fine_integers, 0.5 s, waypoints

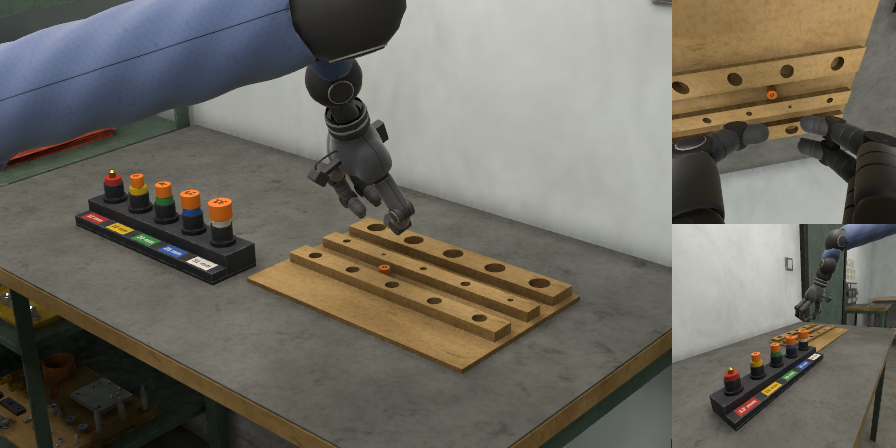R 776 -275 103, 39 13 -91, 5 99 16, 35, tips 0 -29 159, 15 28 160, -15 28 160. Camera -223 -1445 751, 57 72 -39, 78 -63 -4
77576,-27549,10254,1123,27338,2068,3464,0,-2919,15896,1517,2802,16018,-1517,2788,15968

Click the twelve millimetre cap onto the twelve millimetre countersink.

77956,-28660,4206,915,27148,2091,3503,0,-2815,15847,1517,2688,15962,-1517,2798,15960
